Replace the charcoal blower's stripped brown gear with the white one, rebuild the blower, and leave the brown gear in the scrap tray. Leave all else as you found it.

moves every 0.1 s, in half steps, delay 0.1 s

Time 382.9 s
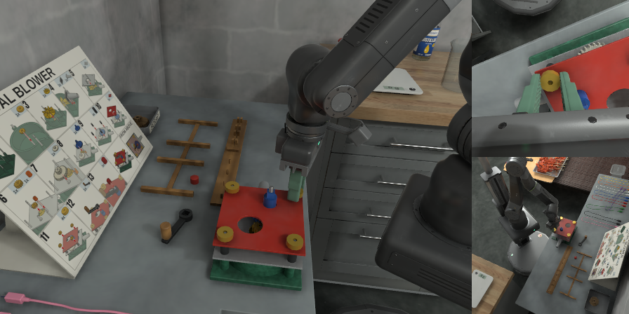C534 R530605379500600500459500409024e576467369

R502498502500570500500
R502498502500602500500
R502498502500612500500
R502498500500612500500
R502498500500612500500
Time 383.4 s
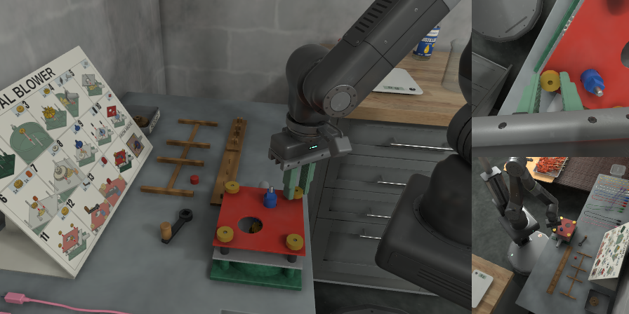C534 R530605379500600500407500463024e576467369

R502498500500612500500
R500498500500612500500
R500498500500614500500
R500498500500614500500
R500498500500612500500
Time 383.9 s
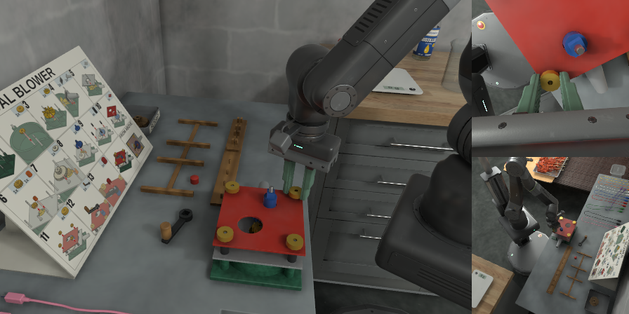C534 R530605379500600500422500562024e576467369

R500498502502612500500
R500498502502612500500
R500498502500612500500
R500498502500614500500
R500498502500614500500
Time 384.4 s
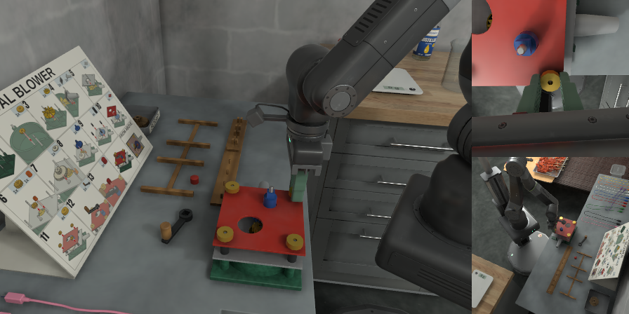C534 R530605379500600500516500599024e576467369

R500498502500612500500
R500498502502612500500
R500498502502612500500
R500498502500612500500
R500498502500614500500
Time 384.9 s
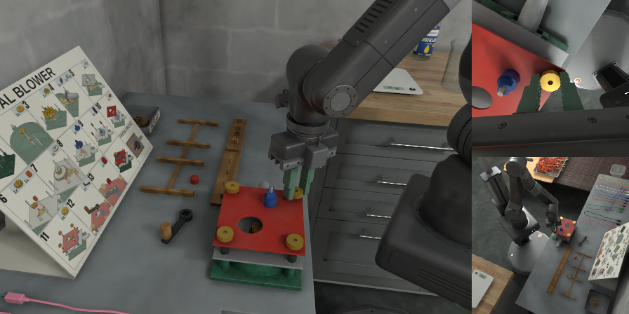C534 R530605379500600500594500535024e576467369

R500498502502614500500
R500498502502612500500
R500498502500612500500
R502498502500612500500
R502498502500612500500
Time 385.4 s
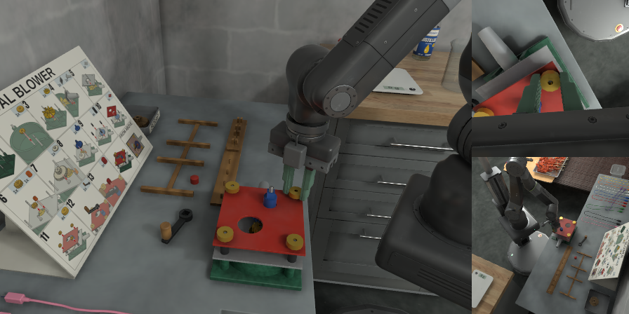C534 R530605379500600500576500435024e576467369

R502498502500588500500
R502498502500544500500
hold
hold
R502498502500500500511
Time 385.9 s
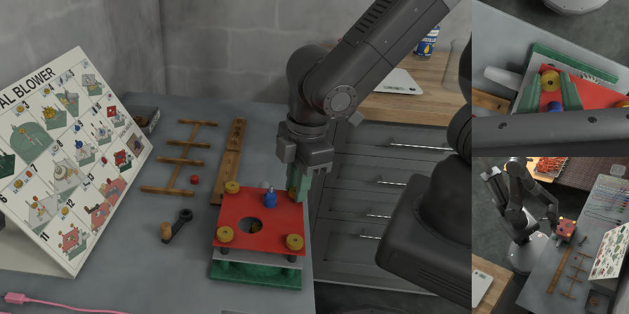C534 R530605379500600500535500406024e576467369

hold
hold
hold
R500500500500492500500
R500500500500452500500
R500500500500410500500
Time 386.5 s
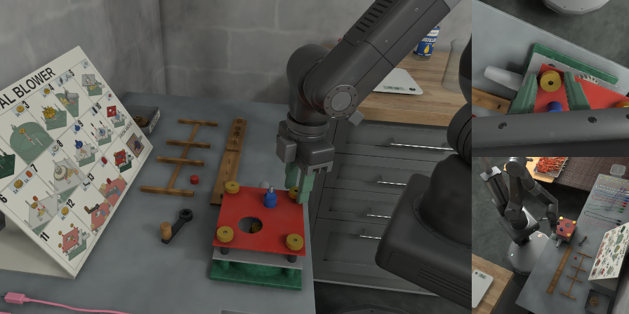C534 R530605379500600500537500407035e576467369

R502500500500392500500
R502500500500388500500
R502498502500386500500
R500498502500388500500
R500500502500388500500
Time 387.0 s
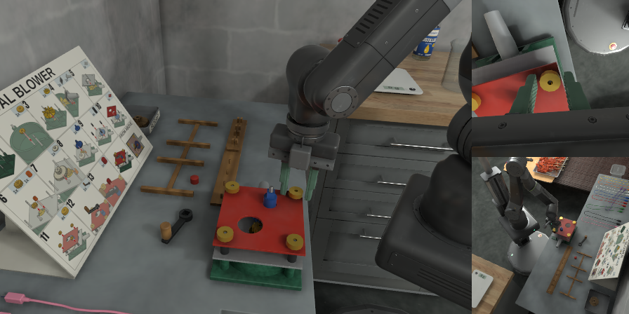C534 R530605379500600500597500477035e576467369

R500500500500388500500
R502498500500388500500
R502498500500386500500
R502500502500386500500
R500500502500388500500
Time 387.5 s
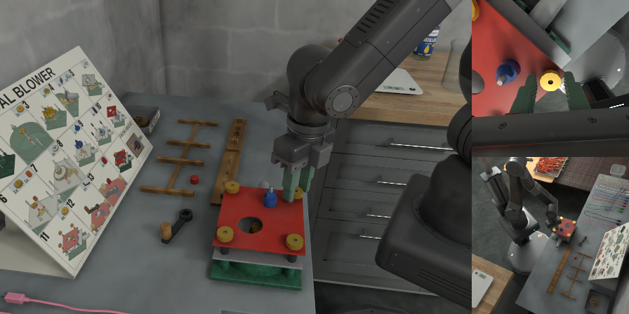C534 R530605379499600500568500573035e577467369

R500500502500388498500
R500500500500388498500
R502500500500388500500
R502498500500386500500
R502498502500386500500
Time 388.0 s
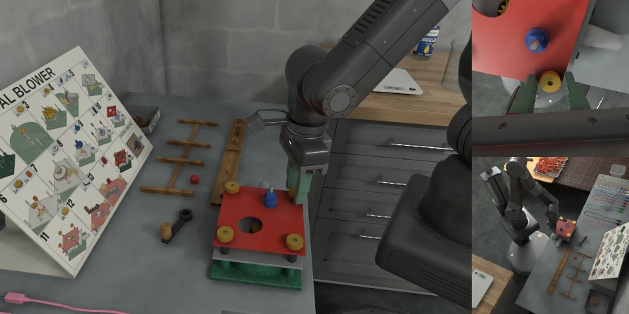C534 R530605379500600500470500595035e576467369

R500500502500388500500
R500500502500388500500
R500498500500388500500
R502498500500388500500
R502500500500386500500
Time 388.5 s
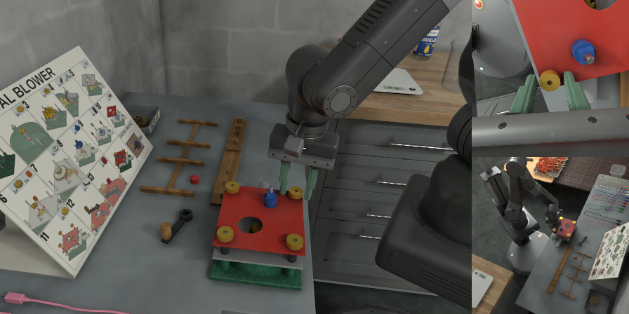C534 R530605379500600500402500520035e576467369

R502500502500386500500
R500500502500388500500
R500498502498388500500
R502498500498396500500
R502500500500434500500
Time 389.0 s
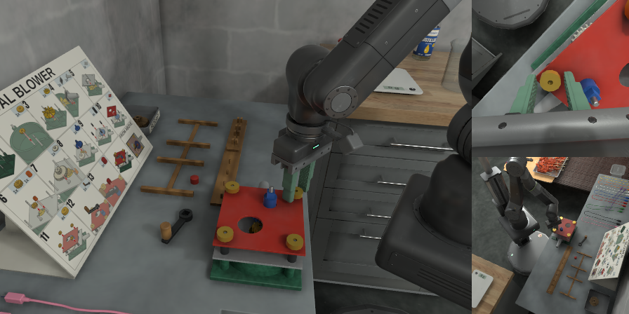C534 R530605379500600500434500425035e576467369

hold
R500500500500496500500
hold
hold
R502498502500502500465
hold
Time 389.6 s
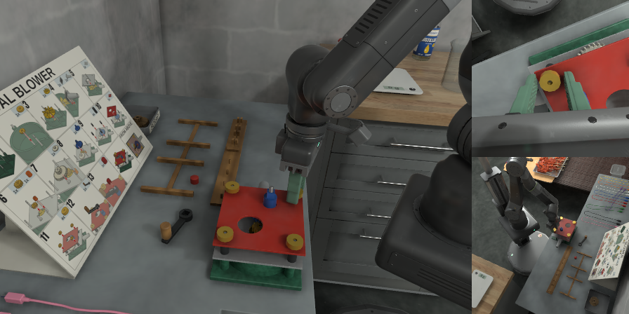C534 R530605379500600500459500409035e576467369

hold
hold
hold
hold
R500500500500506500500
